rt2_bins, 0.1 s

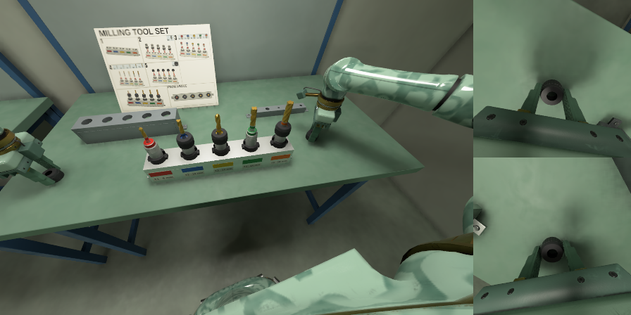R 514 -429 19, 0 0 -100, 77 -63 0, 42. L 616 421 18, 0 0 -100, 100 2 0, 40. Base. Camera 195 -24 419, 59 -20 -78, -32 -95 0

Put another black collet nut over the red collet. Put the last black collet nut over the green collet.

0 128 128 128 128 128 128 232 128 128 128 128 128 128 246 128 128 128
